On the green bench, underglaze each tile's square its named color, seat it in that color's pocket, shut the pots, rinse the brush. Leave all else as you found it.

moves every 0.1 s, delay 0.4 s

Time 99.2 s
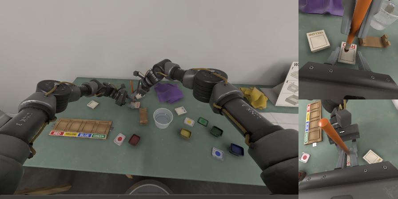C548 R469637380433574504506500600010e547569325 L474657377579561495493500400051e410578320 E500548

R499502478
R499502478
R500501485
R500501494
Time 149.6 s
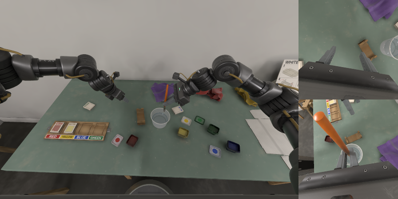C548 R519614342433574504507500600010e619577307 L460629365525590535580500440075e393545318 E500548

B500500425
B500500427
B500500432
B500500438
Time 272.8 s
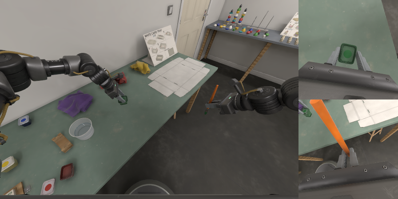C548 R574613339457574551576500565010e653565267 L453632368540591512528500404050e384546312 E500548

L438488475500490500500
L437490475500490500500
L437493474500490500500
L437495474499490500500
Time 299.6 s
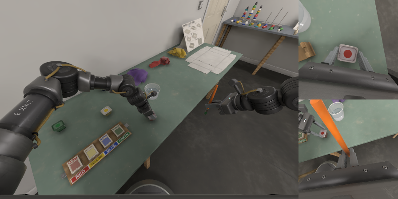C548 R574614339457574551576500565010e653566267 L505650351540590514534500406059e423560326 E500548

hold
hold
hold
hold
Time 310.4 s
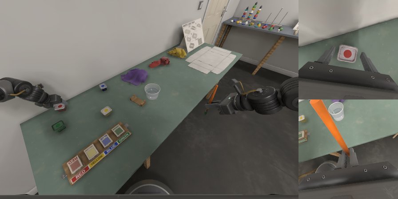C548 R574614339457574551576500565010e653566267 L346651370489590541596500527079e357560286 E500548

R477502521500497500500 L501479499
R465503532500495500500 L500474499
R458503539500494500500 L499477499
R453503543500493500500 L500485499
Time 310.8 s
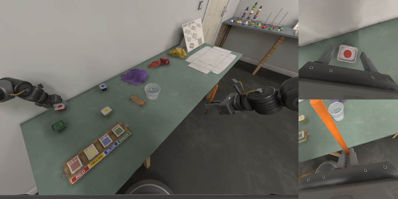C548 R574614340457574551576500565010e652566268 L346651370489590541596500527079e357559286 E500548

R453503543500494500500
R453503542501494500500
R454503543501493500500
R453503543500493500500
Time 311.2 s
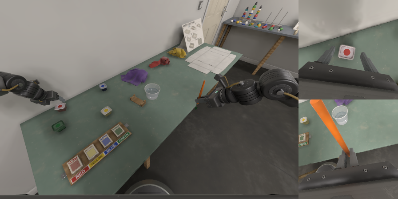C548 R559615353453574547571501570010e639572289 L347641369488590541596500527079e355555283 E500548

R454503543500494500500e451495538
R453503543501494500500
R454502544501493499500
R454502543501493500500
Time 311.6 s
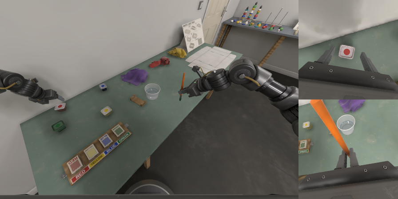C548 R540617371448574542564501577010e621575306 L347640369489590541596500527079e355555283 E500548

R455503542501494500500
R462503536501495500500
R471501528501496500500
R484500516 L500499499
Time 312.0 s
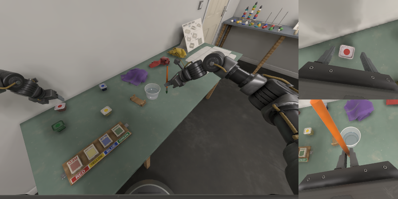C548 R521618388444575537556501583010e598571320 L347640369489590541596500527079e355554283 E500548

hold
R502499501
hold
hold
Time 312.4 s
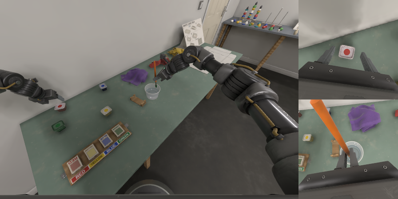C548 R506619401442574533549500587010e578567326 L347640369489590541596500527079e355554283 E500548

hold
hold
hold
hold
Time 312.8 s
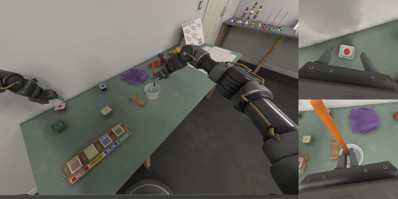C548 R506619402442574533550500587010e578567326 L347640369489590541596500527079e354554283 E500548

hold
hold
hold
hold
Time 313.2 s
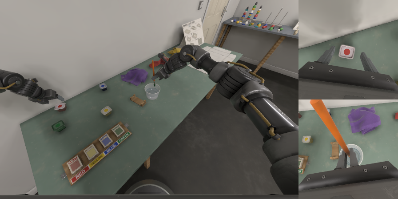C548 R506619402442574533550500587010e578567326 L347640369489590541596500527079e355554283 E500548

hold
hold
hold
hold
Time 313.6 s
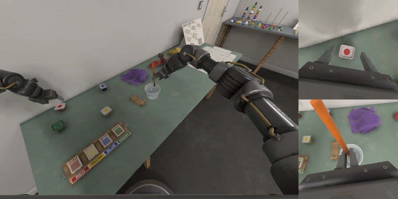C548 R506619402442574533550500587010e578567326 L347640369489590541596500527079e355554283 E500548

hold
hold
hold
hold
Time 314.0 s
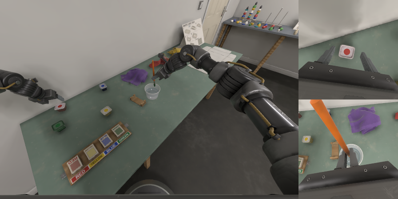C548 R506619402442574533550500587010e578567326 L347640369489590541596500527079e355554283 E500548

hold
hold
R498501500
R492509503
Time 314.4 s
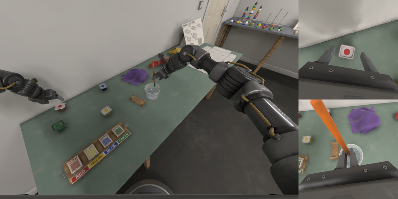C548 R506619402442574533550500587010e578567326 L347640369489590541596500527079e355554283 E500548

R486519506
R488532506
R494540503500500499500
R500543500
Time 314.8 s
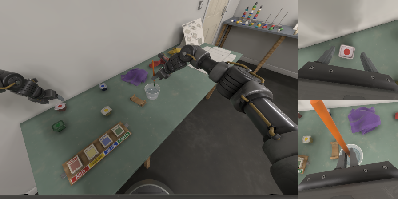C548 R505619402442574533550500587010e576567326 L347640369489590541596500527079e355554283 E500548

R500537501
R491524506
R480511510e443493497
R482503502500501500500e473497500
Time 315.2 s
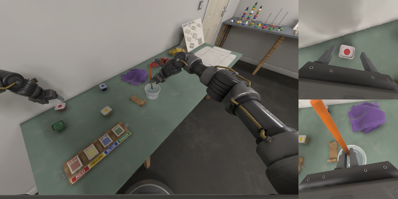C548 R502633404442575533549500587010e568573325 L347640369489590541596500527079e355554283 E500548

R495500489e523511500
R508498482500500500500e550517499
R512497479
R519498486
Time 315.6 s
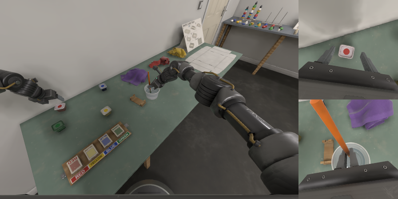C548 R496642406442574533549500587010e553574324 L347640369489590541596500527079e354554283 E500548

R529499499
R527501510
R512501517
R499501519e466482507
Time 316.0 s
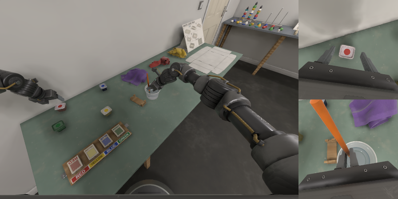C548 R498641399442574533550500587010e570580323 L346640369488590541596500527079e354554283 E500548

R494502520500501500500e451482505
R491499517e443486500
R477497507e461493499
R468498494
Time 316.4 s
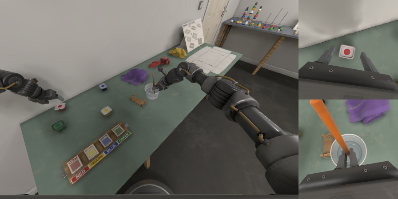C548 R506642403442574532549501587010e567576325 L347640369489590541596500527079e354554283 E500548

R478502482
R497500476
R510498474e554520496
R521497484e541514495
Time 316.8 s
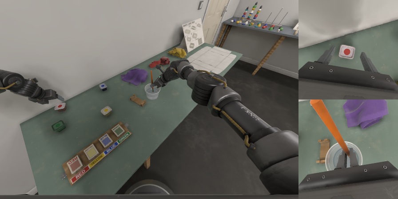C548 R500641408442575533550501587010e553572325 L347640369489590541596500527079e355554283 E500548

R533498499500499500500
R527500512
R511501518
R496501520e461483506
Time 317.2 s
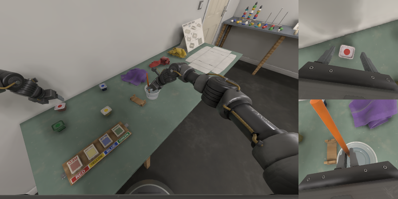C548 R498641399442574533550500586010e572579324 L347640369489590541596500527079e354554283 E500548

R493503521e445483504
R486498516e449488500
R471497503e469496498
R470499489e504502500
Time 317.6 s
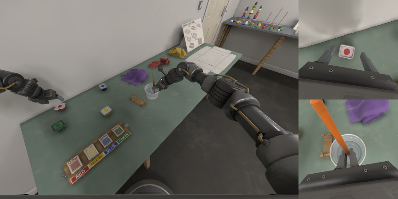C548 R506641404442574532549501587010e567575325 L347640369489590541596500527079e354554283 E500548

R486501479e539508500
R504499474e557513499
R515498476
R527498490
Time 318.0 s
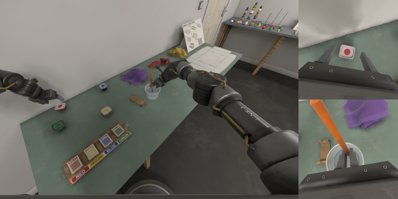C548 R498641408442575533549500587010e555572325 L347640369489590541596500527079e355554283 E500548

R532500506
R520501518
R502501523
R492501525e442487504
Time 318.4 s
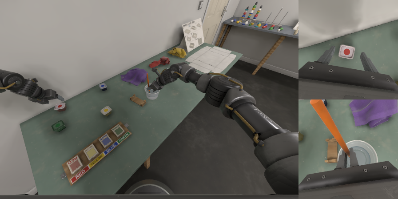C548 R499641399442574533550500587010e574576324 L347640369489590541596500527079e354554283 E500548

R481499516e450490501
R468497502e469495499
R473500485e508504500
R491500476e542507500
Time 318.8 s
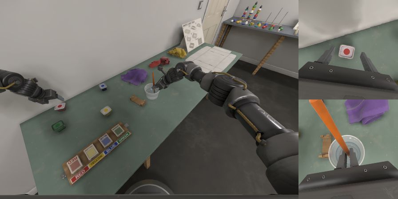C548 R506641406441574532549501587010e562573325 L347640369489590541596500527079e354554283 E500548

R508499473
R520498480
R532499495
R528500512
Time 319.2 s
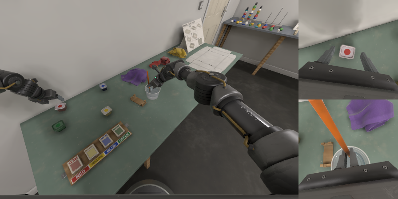C548 R497642405443575533550500587010e563573326 L347641369489590541596500527079e356554283 E500548

R511501524
R496502529e445490504
R482499520e444492502
R468496505
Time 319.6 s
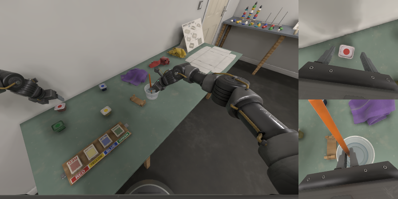C548 R505641400442575533550500587010e575574325 L347640369489590541596500527079e354554283 E500548

R475498491
R501497485
R518496488
R514498493
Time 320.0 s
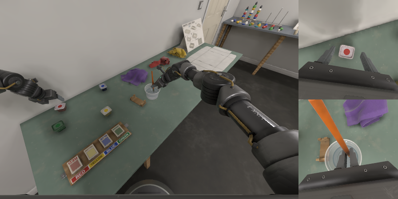C548 R503641408442575532549501587010e557571325 L347641369489591541596500527079e355554283 E500548

hold
hold
hold
hold
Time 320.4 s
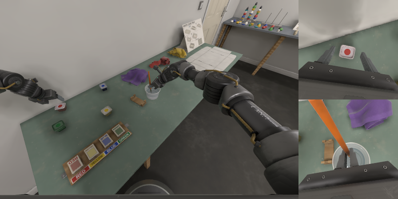C548 R501640404442575533550500587010e567572326 L347640369489590541596500527079e354554283 E500548

hold
R503499500
R502499499
hold
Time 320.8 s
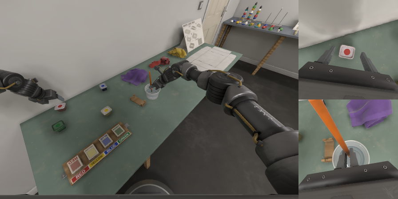C548 R502640404442575533550500587010e569572326 L347641369489590541596500527079e355554283 E500548

hold
hold
R501500500
hold
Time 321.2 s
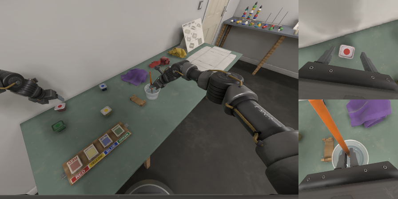C548 R502640404442575533550500587010e569571326 L347640369489590541596500527079e355554283 E500548

hold
hold
hold
hold
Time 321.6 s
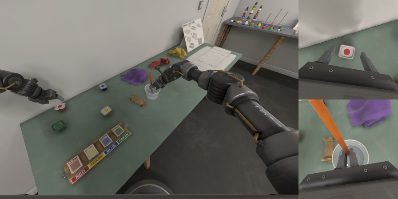C548 R502640404442575533550500587010e569571326 L347640369489590541596500527079e355554283 E500548

hold
hold
hold
hold
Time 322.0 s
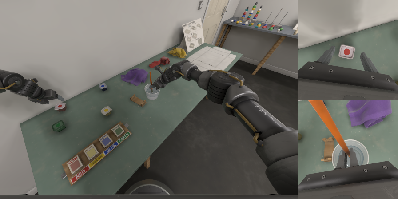C548 R502640404442575533550500587010e569572326 L347640369489590541596500527079e355554283 E500548

hold
hold
hold
hold
